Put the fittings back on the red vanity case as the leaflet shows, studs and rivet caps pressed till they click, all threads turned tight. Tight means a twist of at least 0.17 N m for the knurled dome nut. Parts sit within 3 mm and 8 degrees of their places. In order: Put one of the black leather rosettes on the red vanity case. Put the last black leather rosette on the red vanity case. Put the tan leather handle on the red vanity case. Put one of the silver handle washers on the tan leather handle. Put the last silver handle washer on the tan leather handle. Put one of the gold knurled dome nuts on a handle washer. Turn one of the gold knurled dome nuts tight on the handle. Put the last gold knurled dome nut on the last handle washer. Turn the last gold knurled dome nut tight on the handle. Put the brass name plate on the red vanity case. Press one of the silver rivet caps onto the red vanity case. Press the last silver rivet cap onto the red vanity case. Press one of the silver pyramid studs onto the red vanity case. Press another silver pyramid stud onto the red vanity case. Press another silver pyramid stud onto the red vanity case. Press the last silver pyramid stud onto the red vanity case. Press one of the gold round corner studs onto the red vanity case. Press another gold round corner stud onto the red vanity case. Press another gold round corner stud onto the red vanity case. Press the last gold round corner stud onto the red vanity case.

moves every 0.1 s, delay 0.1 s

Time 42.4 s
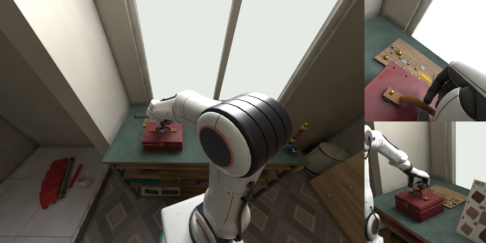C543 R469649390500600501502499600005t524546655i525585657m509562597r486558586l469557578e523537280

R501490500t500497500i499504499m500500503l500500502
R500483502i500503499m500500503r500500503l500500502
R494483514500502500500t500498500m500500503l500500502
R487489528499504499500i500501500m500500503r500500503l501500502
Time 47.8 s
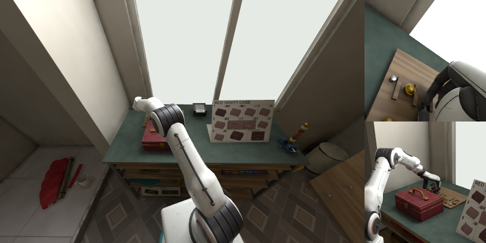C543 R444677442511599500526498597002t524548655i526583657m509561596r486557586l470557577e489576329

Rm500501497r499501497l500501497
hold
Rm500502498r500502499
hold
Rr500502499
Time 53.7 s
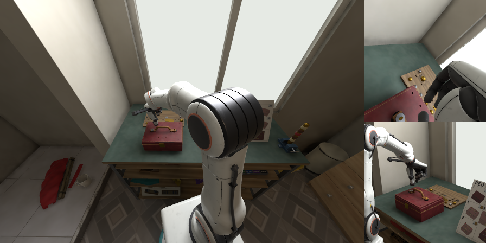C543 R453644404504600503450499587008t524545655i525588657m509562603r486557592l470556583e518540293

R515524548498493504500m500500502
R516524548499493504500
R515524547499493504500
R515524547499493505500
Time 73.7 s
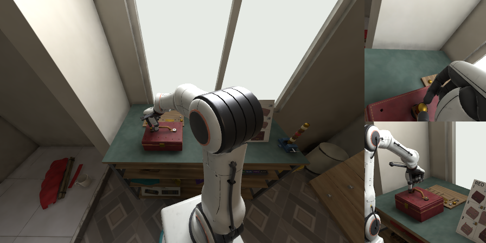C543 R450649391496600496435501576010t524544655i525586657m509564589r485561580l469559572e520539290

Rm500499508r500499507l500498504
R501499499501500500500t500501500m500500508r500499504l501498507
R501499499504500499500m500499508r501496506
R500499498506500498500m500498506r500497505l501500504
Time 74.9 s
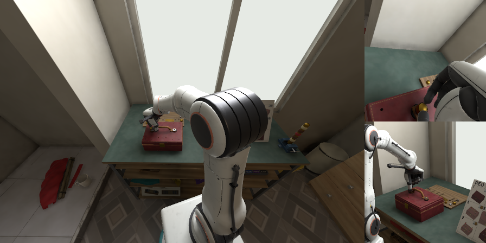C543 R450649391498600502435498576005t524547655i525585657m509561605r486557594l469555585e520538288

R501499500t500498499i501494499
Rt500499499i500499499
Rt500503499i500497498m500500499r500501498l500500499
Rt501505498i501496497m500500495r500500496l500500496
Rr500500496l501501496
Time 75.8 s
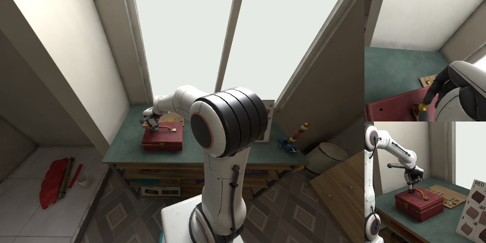C543 R450649391498600502435498576005t524546654i525584657m509562598r486557587l470557578e520538288

Rm500500496r500501496l500501497
Rm500500496r500501496l500501497
Rm500500496r499501496l500501497
hold
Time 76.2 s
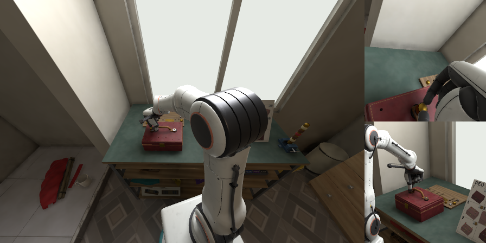C543 R450649391498600502435498576005t524546654i525584657m509562593r486558582l470558574e520538288

Rm500502498r499502498l500501498
hold
hold
Rm500501499r500502499
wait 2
Rt501503499i501497499m500500501r500499501l500500501
Rt500497500i500503500m500499503r500499503l500499502
Rt499495500i501505500m500499504r500499504l501499503
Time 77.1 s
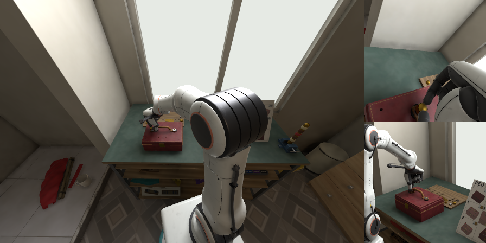C543 R450649391498600502435498576006t524546654i526584657m509564590r486560580l468559572e520538288

Rt495496500i505504500m500500504l501499503
Rt489500500i510500500m500500504r500499503
Rt486505500i513495500l500500502
Rt488507500i510494500m500500502r500499502
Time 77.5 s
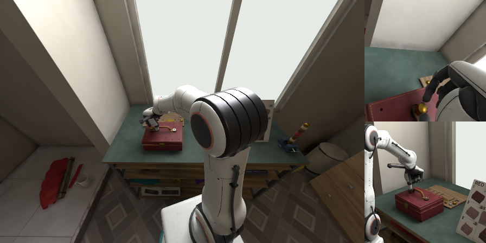C543 R450649391498600502435498576011t516543654i534587657m509563595r486559584l469558576e520538288

Rt495507500i504493500m500500502r500500502l501500502
Rt499508499i498493499
Rt502509498i495492498
Rt503506499m500500501r500500501
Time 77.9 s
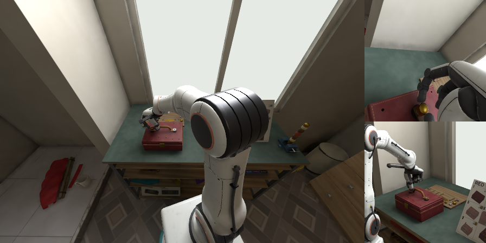C543 R449649391498600502435498576000t512551654i539579657m509563597r486559587l469558578e520538288

Rt504504499i496495498l500500501
Rt505504498i495496497m500500501
Rt506503498i494497497
Rt507503497i494497496m500500501r500500501
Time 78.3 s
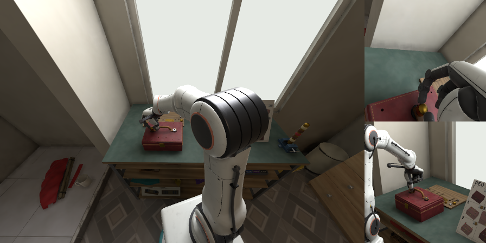C543 R449649391498600502435497576001t513550655i537580658m509563598r486559587l469558579e520538288

Rt507503497i493496496
Rt507504497i494496496
Rt506504498i494495497
Rt506505498
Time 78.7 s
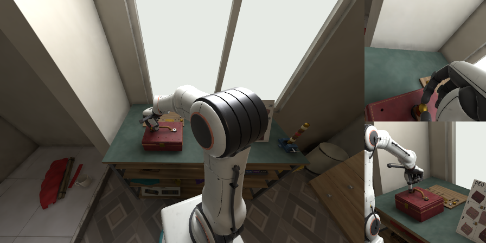C543 R449649391498600502435498576005t521547655i529583657m509563599r486559588l469558579e520538288

Rt503499500i498500500
Rt501497500i499503500
Rt501495500i500505500
Rt497496500i503504500
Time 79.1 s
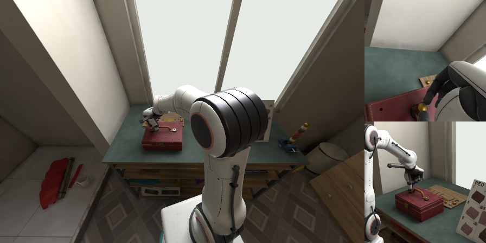C543 R450649391498600502435498576008t524545655i525585657m509563599r486559588l469558579e520538288

Rt491499500i508501500
Rt486504500i512496500
Rt487507500i512494500
Rt493507499i507494499
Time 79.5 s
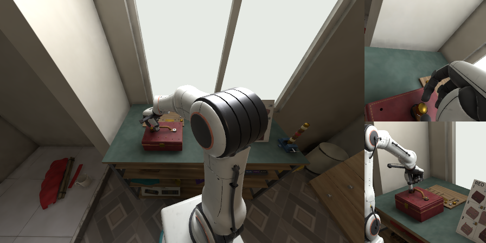C543 R450649391498600502435498576008t514544655i536585657m509563599r486559588l469558579e520538288

Rt498508499i501493499
Rt501509498i496493498
Rt503508498i495493498
Rt504504499
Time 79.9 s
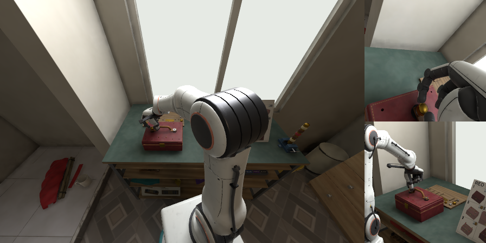C543 R449649391498600502435498576000t512551655i539579657m509563599r486559588l469558579e520538288

Ri495496498
Rt506503498i495496497
Rt506503498i494497497
Rt507503498i494496497
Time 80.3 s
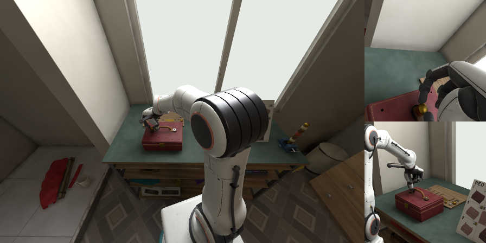C543 R449649391498600502435497576001t515549655i536581658m509563599r486559588l469558579e520538288

Rt507504498i493496497
Rt508504497i494495496
Rt507505497i495495497
Rt506505497
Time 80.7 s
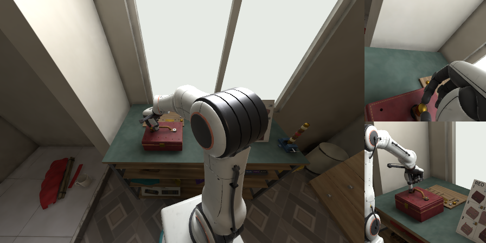C543 R450649391498600502435498576005t521547655i527583658m509563599r486559588l469558579e520538288

Rt503498499i499502499
Rt501495499i500505499
Rt499495500i501505500
Rt494497500i506502500
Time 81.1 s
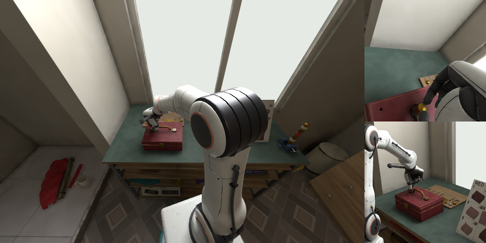C543 R450649391498600502435498576010t524544654i526586657m509563599r486559588l469558579e520538288

Rt489502500i511498500
Rt486506500i513494500
Rt490508500i509494500
Rt496507500i503493500
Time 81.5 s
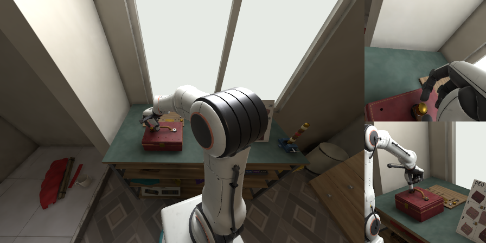C543 R449649391498600501435498576007t513545654i539584657m509563599r486559588l469558579e520538288

Rt500509499i497493499
Rt503509498i495492498
Rt503505499i496495498
Rt504504498i496495497
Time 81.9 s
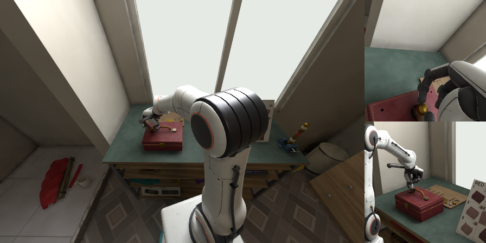C543 R449649391498600502435498576000t512551655i539579658m509563599r486559588l469558579e520538288

Rt505503498i495496497
Rt506503498i494497497
Rt507503498i493497497
Rt508503498i493496497
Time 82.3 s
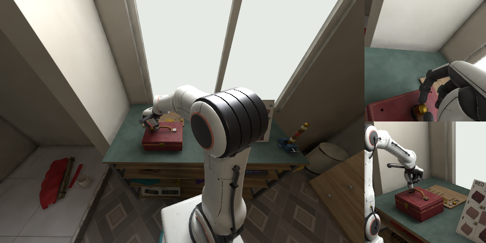C543 R449649391498600502435498576002t515549655i535582658m509563599r486559588l469558579e520538288

Rt508504497i494496496
Rt508504497i495495496
Rt507505497i497495497
Rt503499500i498500500
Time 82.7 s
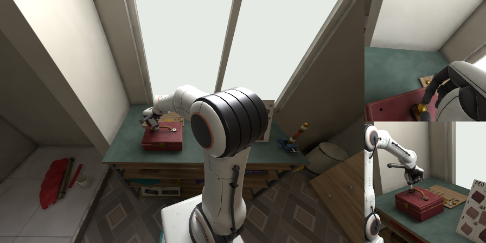C543 R450649391498600502435498576005t522546655i526584657m509563599r486559588l469558579e520538288

Rt502496500i500504500
Rt500495500i500505500
Rt497496500i504504500
Rt490500500i509499500
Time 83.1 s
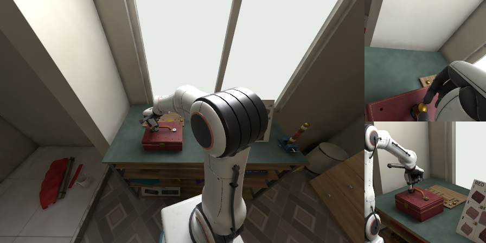C543 R450649391498600502435498576011t524542655i526588657m509563599r486559588l469558579e520538288

Rt486505500i513495500
Rt487507500i511493500
Rt494507499i505494499
Rt498508499i499493499
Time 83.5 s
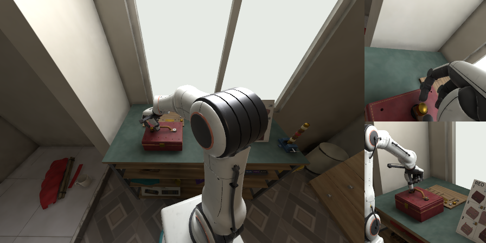C543 R449649391498600501435498576005t512546655i540582658m509563599r486559588l469558579e520538288

Rt502509498i495493498
Rt503507499
Rt504505499
Rt505504498i496495497
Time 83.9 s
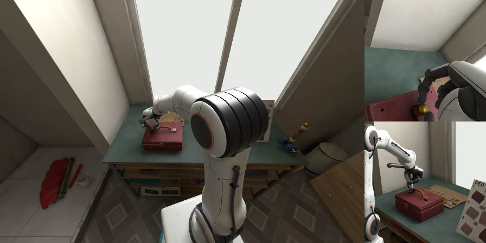C543 R449649391498600502435498576000t512551655i538580658m509563599r486559588l469558579e520538288

Rt506503498i495496497
Rt507502498i494496497
Rt508503497i493496496
Rt508503497i493496496
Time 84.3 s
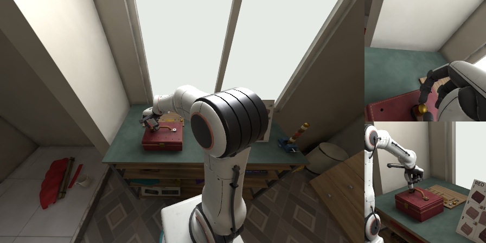C543 R449649391498600502435497576003t516549655i534582659m509563599r486559588l469558579e520538288

Rt508504497i494495496
Rt508505498i496495497
R501500499t504500500i497500500
Rt502498500i499502500
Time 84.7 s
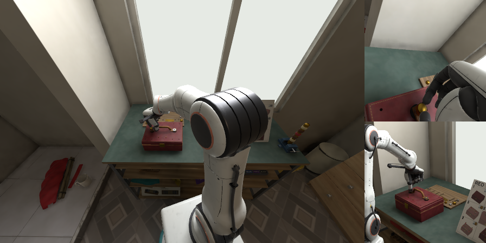C543 R450649391498600502435497576006t523546655i526584658m509563599r486559588l469558579e520538288

Rt501495499i500505499
Rt498496500i502504500
Rt493498500i507502500
Rt488503500i512497500
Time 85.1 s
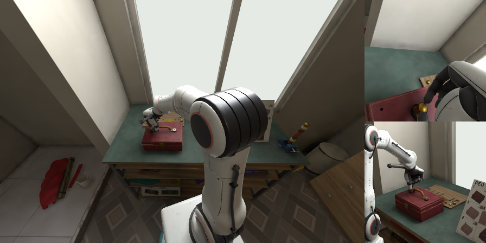C543 R450649391498600502435498576012t523542654i527588657m509563599r486559588l469558579e520538288

Rt487506500i513494500
Rt491507500i508493500
Rt496508499i501493499
Rt500509498i496493498
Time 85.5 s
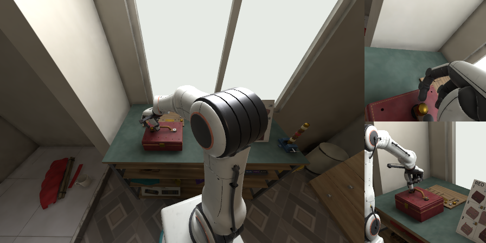C543 R449649391498600501435498576004t512547655i541581657m509563599r486559588l469558579e520538288

Rt503509498i495493498
Rt504505499i496495498
Rt504504499i496495498
Rt505503498i495496497
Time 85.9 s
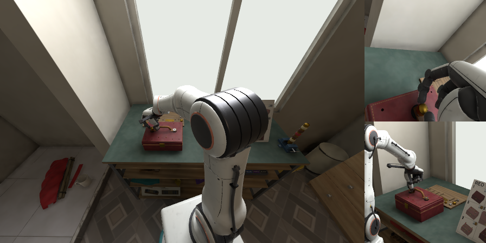C543 R449649391498600502435498576000t512551655i539580658m509563599r486559588l469558579e520538288

Rt506503498i494496497
Rt507503498i493497497
Rt508503497i493496496
Rt509504497i494496496
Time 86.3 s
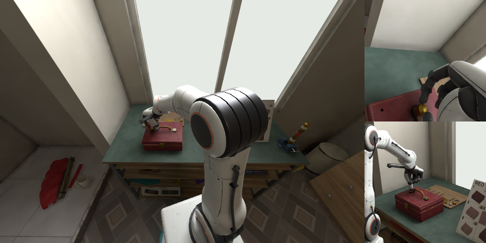C543 R449649391498600502435497576003t516548655i532582658m509563599r486559588l469558579e520538288

Rt508504498i495495497
Rt507505498
Rt503499500i499501500
Rt501496499i500504499
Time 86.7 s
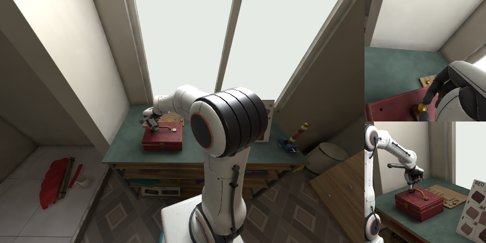C543 R450649391498600502435497576006t524546655i525584658m509563599r486559588l469558579e520538288

Rt500495499i501505499
Rt495497500i505503500
Rt489501500i510499500
Rt486506500i513495500
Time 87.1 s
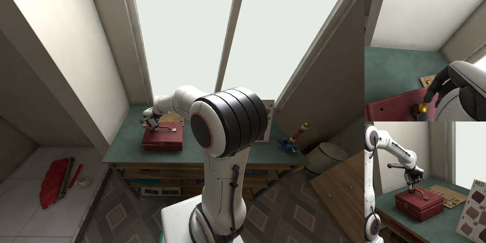C543 R450649391498600502435498576012t521542654i529588657m509563599r486559588l469558579e520538288

Rt488507500i510494500
Rt495507500i504493500
Rt499508499i498493499
Rt502509498i495492498
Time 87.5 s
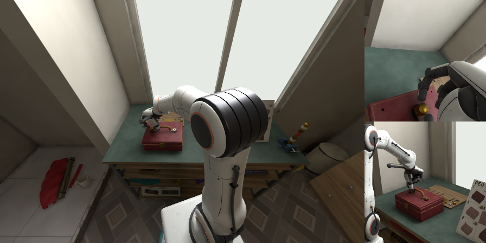C543 R449649391498600502435498576002t511548655i540580657m509563599r486559588l469558579e520538288

Rt503506499
Rt504505499i496495498
Rt505504498i495496497
Rt506503498i494496497
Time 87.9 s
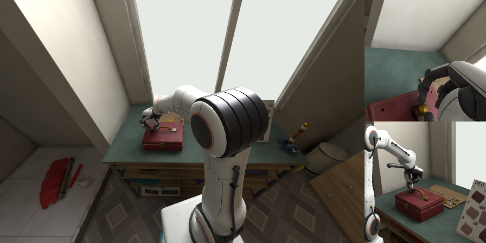C543 R449649391498600502435497576000t512550655i539580658m509563599r486559588l469558579e520538288

Rt507503497i493496496
Rt507504497i493496496
Rt507505497i493495496
Rt506505497
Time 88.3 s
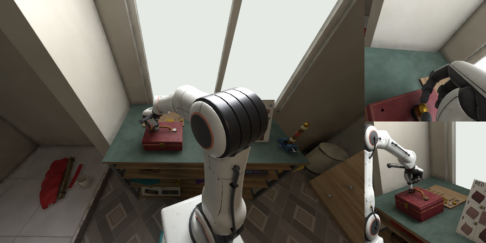C543 R449649391498600502435498576005t520547655i531584658m509563599r486559588l469558579e520538288

Rt505505497i497494497
Rt501499499i497500499
Rt500497499i499503499
Rt499495500i500505500
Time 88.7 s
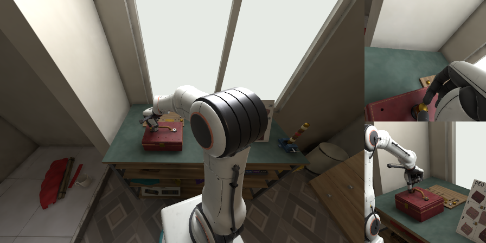C543 R449649391498600502435498576006t525546654i525584657m509563599r486559588l469558579e520538288

Rt497496500i503504500
Rt492499500i508500500
Rt487504500i512496500
Rt486507500i512494500
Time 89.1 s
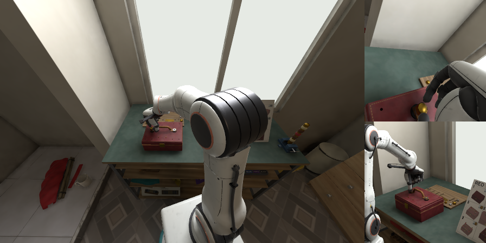C543 R450649391498600502435498576012t519542654i532587657m509563599r486559588l469558579e520538288

Rt492507500i506494500
Rt497508500i500493499
Rt501509498i496492498
Rt502509498i495493498
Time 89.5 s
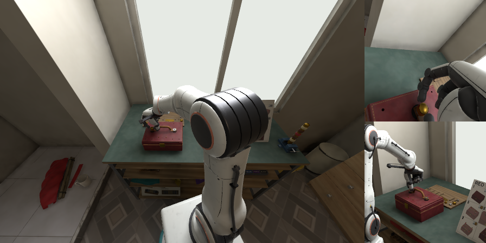C543 R449649391498600502435498576000t512550655i539579657m509563599r486559588l469558579e520538288

Rt503505499i496495498
Rt504504498i495496497
Rt506503498i495496497
Rt506503498i494497497
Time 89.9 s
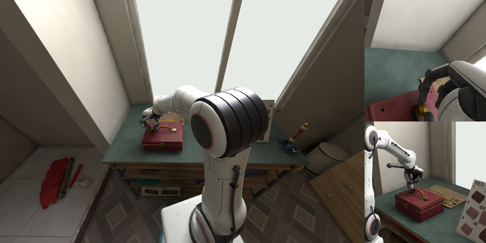C543 R449649391498600502435498576001t513550655i537580658m509563599r486559588l469558579e520538288

Rt507504497i494496497
Rt507504497i494496497
Rt507504497i495495497
Rt506505498i495495497
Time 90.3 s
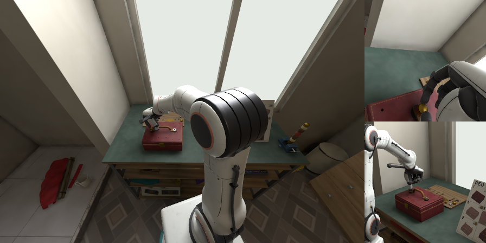C543 R449649391498600502435498576004t520547655i530583658m509563599r486559588l469558579e520538288

Rt505505497
Rt502498499i498502499
Rt501495499i500505499
Rt499495500i501505500
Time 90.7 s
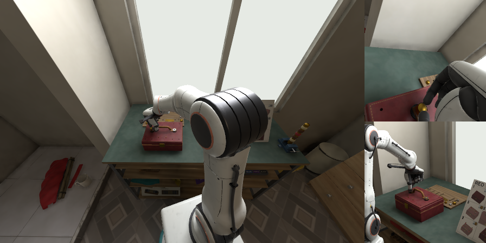C543 R450649391498600502435498576006t524546654i525584657m509563599r486559588l469558579e520538288

Rt494498500i506503500
Rt489502500i511498500
Rt486506500i513494500
Rt490507500i509493500
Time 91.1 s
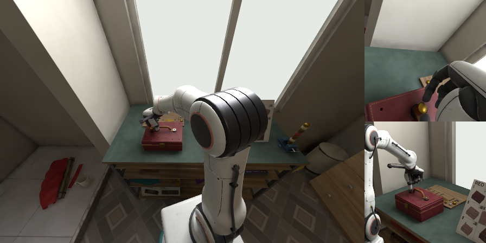C543 R450649391498600502435498576010t515543654i534587657m509563599r486559588l469558579e520538288

Rt496507500i503494500
Rt500509499i497493499
Rt502509498i495493498
Rt503505499
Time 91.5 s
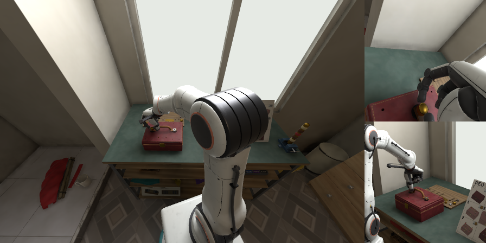C543 R449649391498600502435498576000t512551655i539579657m509563599r486559588l469558579e520538288

Ri496495497
Rt505504498i495496497
Rt506503498i494497497
R502501501t507503497i493497496
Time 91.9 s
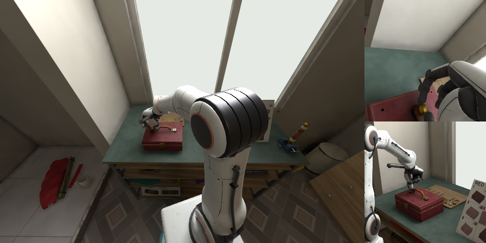C543 R449649391498600502435498576001t514550655i537581658m509563599r486559588l469558579e520538288

Rt507503497i493496496
Rt507504497
Rt507504498i496495497
Rt506505498i497495498
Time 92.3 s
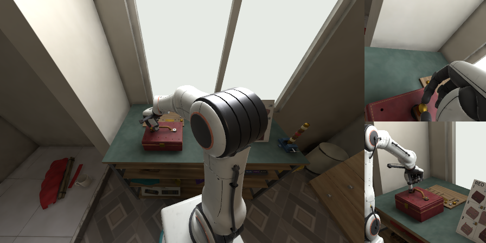C543 R450649391498600502435498576005t520547655i529583658m509563599r486559588l469558579e520538288

Rt503499500i497501500
Rt502496500i499504500
Rt501495500i500505500
Rt497496500i504504500
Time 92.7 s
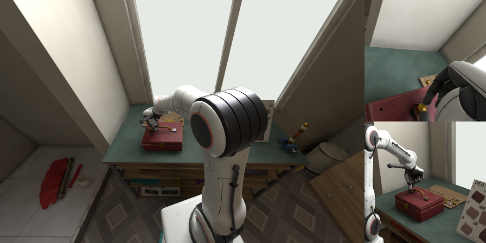C543 R450649391498600502435498576008t524544655i526586657m509563599r486559588l469558579e520538288

Rt490500500i509500500
Rt486505500i513495500
Rt487507500i511493500
Rt494507499i505493499
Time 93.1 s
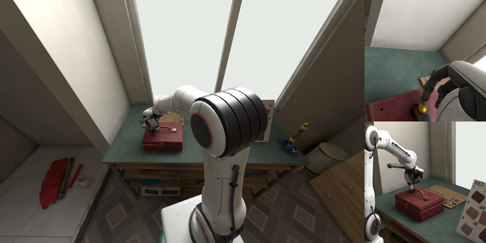C543 R449649391498600501435498576008t513545655i537585658m509563599r486559588l469558579e520538288

Rt498508498i499493498
Rt502509498i496493498
Rt503507499i495494498
Ri496496498
